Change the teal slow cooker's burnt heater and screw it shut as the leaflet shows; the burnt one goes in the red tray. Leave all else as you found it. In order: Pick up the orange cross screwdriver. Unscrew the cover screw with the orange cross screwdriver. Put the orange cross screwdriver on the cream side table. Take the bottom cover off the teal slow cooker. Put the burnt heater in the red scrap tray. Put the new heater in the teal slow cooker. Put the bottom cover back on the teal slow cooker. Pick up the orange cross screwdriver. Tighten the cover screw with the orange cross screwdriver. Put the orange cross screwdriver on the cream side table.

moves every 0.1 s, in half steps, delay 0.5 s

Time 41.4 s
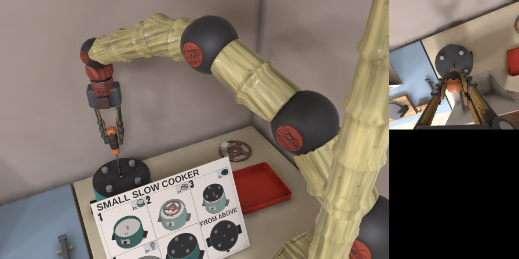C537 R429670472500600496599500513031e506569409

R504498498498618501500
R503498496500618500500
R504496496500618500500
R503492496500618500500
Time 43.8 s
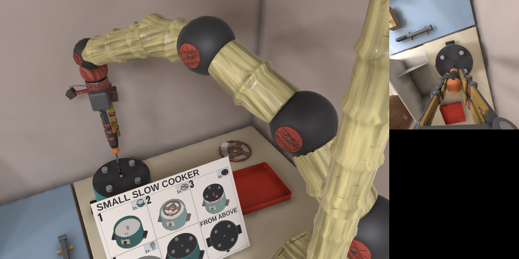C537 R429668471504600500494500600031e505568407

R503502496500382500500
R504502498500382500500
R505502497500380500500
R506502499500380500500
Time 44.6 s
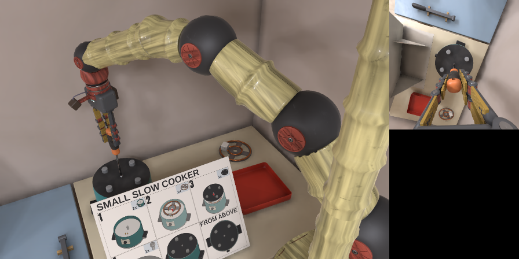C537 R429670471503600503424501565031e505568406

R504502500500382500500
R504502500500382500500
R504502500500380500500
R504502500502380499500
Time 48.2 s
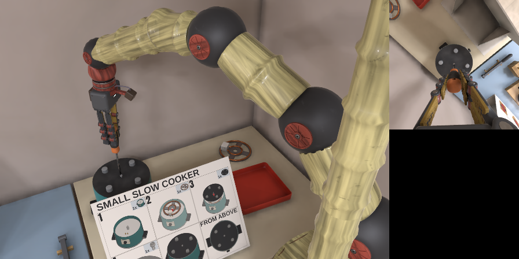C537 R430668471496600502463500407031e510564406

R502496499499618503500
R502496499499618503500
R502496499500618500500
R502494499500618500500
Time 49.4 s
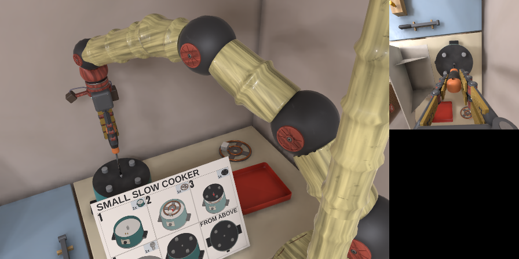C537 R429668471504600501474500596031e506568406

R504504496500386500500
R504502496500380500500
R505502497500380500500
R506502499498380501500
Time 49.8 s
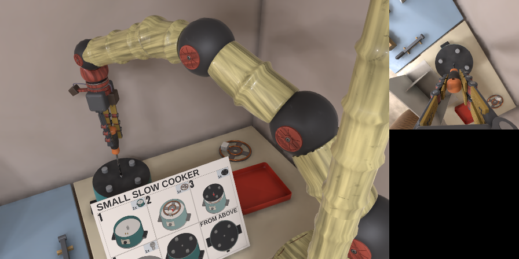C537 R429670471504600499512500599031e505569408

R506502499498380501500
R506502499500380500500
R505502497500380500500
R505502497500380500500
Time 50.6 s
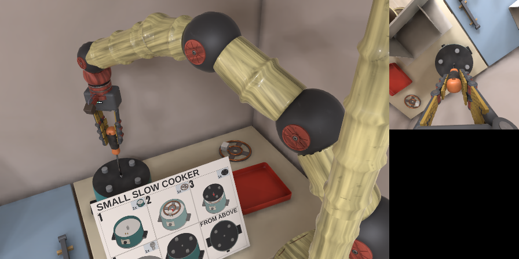C537 R430670471500600504400500508031e507566405

R504502500502380499500
R504502500502380499500
R504502500500380500500
R503502501500380500500
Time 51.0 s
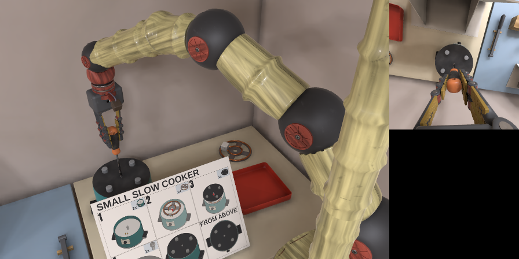C537 R430670471497600503427500431031e509564405

R503502501502380499500
R503502501502380499500
R504502498503380501500
R503502501501380502500
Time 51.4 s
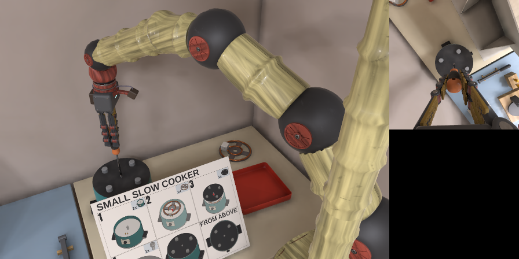C537 R430670471496600500502500400031e509565406

R502502499501380502500
R502502499502388499500
R501502497503426501500
R504502498
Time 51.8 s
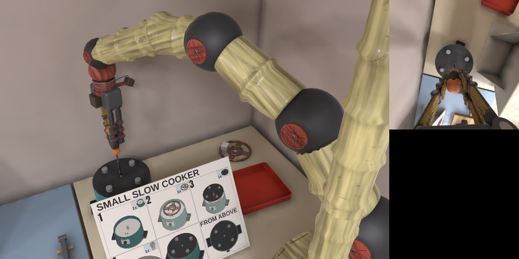C537 R430670471497600496576500435031e508567408

R504502500501494502500
hold
hold
R504494498
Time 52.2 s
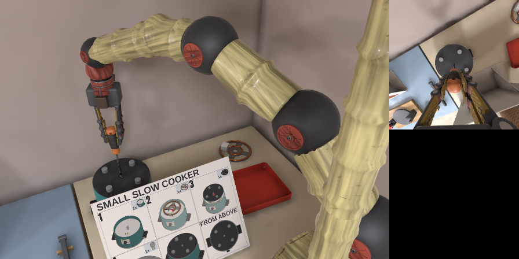C537 R429670472501600495600500508031e507569409

R504486498500508500500
R504484498500546500500
R504486500500588500500
R508494498501612502500
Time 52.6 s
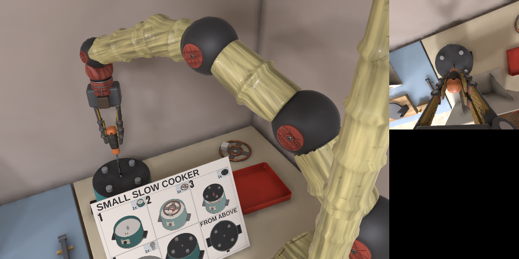C537 R430670472500600495599500513031e506569409

R505494497501618502500
R505494497500618500500
R505496497498618501500
R504498498498618501500
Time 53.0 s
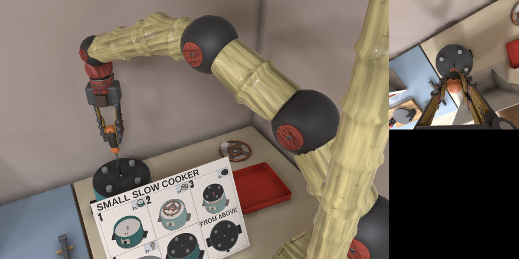C537 R429668472500600495600500492031e507568409

R504494498500618500500
R504496496499618498500
R503496496500618500500
R501494497500618500500
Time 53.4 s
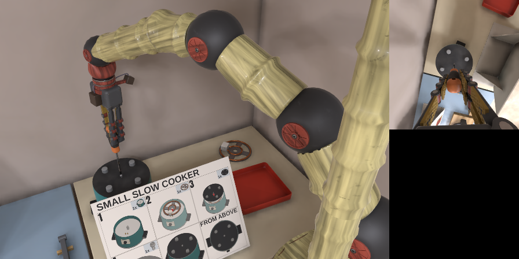C537 R430668471497600497562500422031e509566407

R501494497500618500500
R503494496501618502500
R503496496501618502500
R501494497499618503500
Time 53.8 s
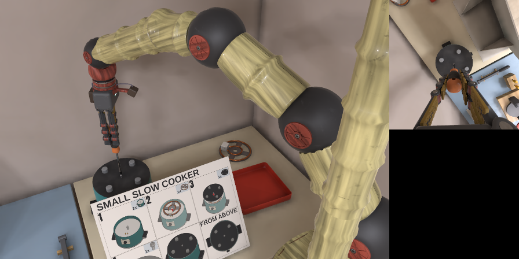C537 R430668471496600501483500401031e510564406

R501496497498618501500
R502496499500618500500
R502496499500618500500
R502496499500618500500
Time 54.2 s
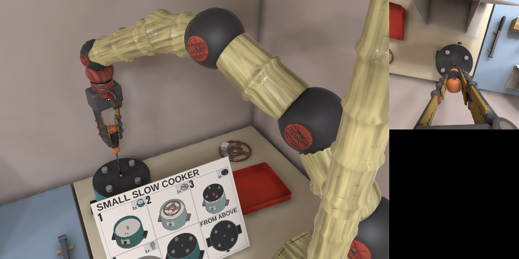C537 R430668471498600504416500446031e509564405

R503496501501618502500
R503496501501618502500
R503496501499618503500
R503496501498618501500
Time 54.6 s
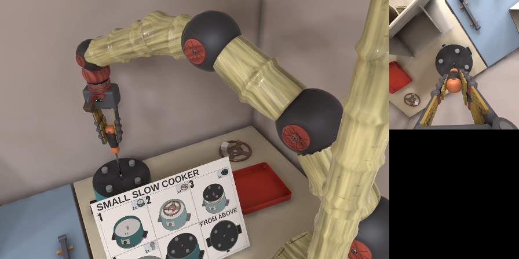C537 R429668471502600504403500526031e508565405

R503496501500612500500
R504504500500572500500
R504512498500522500500
R505510497500458500500
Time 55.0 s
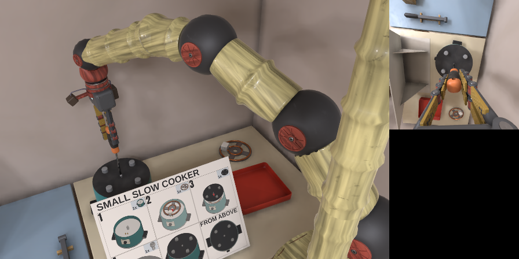C537 R429668471504600502454500589031e506567406

R503504496500410500500
R504504496500386500500
R505502497500382500500
R505502497500380500500
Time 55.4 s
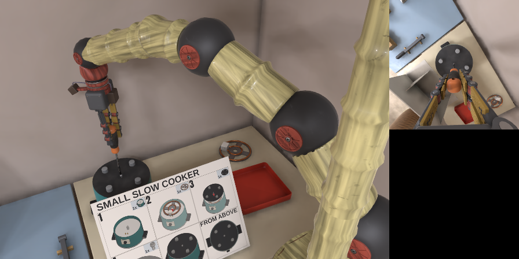C537 R429669471504600499515500599031e505569407

R505502497500380500500
R505502497500380500500
R506502499500380500500
R506502499500380500500
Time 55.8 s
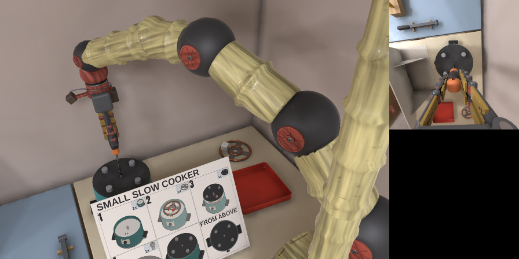C537 R429670471504600502457500590031e505569407

R506502499500380500500
R504502500500380500500
R504502500500380500500
R504502500500380500500
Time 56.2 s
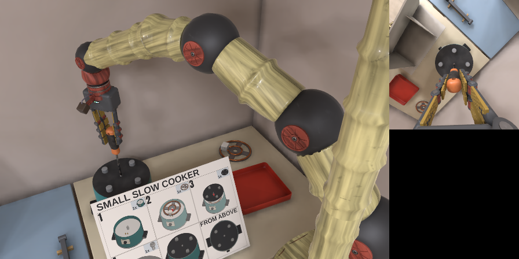C537 R429670470502600505404500528031e507566405

R504502500500380500500
R504502500502380499500
R504502500502380499500
R504502500500380500500
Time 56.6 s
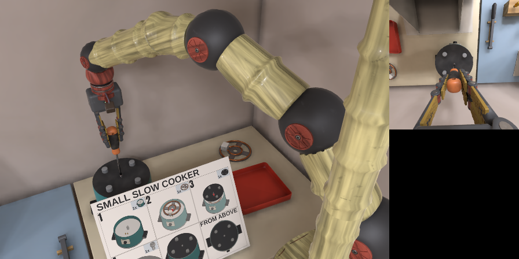C537 R430670471498600504415500448031e509565405

R504502500500380500500
R504502500500380500500
R503502501502380499500
R503502501502380499500
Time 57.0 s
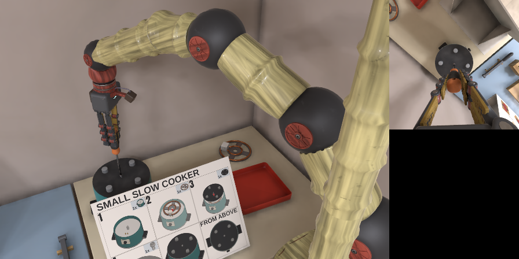C537 R430670471496600501481500402031e509565406

R502502499502380499500
R504502498501380502500
R504502498501388502500
R504502498500426500500
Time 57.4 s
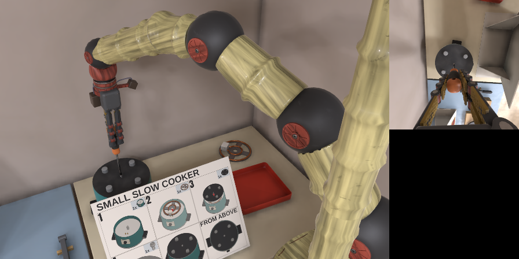C537 R430670471496600497560500420031e509566408

hold
Re489506505
hold
hold
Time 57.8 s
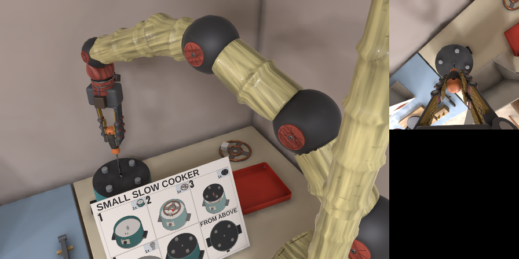C537 R430670472499600495600500491031e507568409

R504492498500494500500
R506480499500492500500
R521456503503500501500
R546440506507510501500
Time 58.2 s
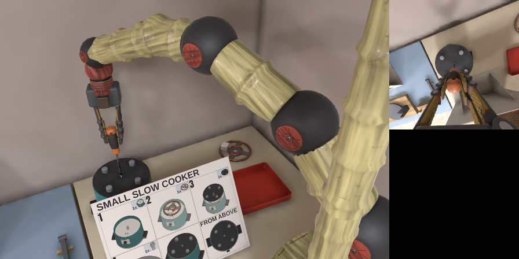C537 R429670472501600495599500513031e506569409

R580452511512520501500
R607482517514528502500
R615510520516534501500
R612522522517538498500
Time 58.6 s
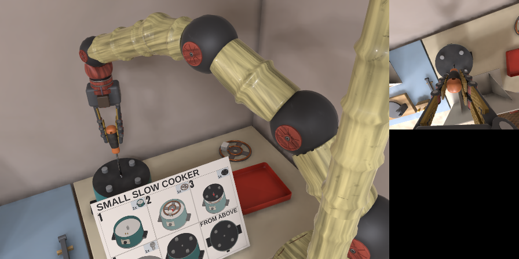C537 R430668472501600495599500516031e507568409

R604532519520540495500
R598538517521542494500
R591544517521544494500
R588548518521544492500
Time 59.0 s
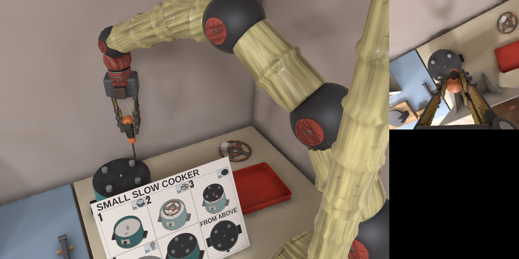C537 R447662474499600504600501500031e518556404

R583554523521544489500
R577560528521544489500
R573566530519542488500
R571570534518540486500
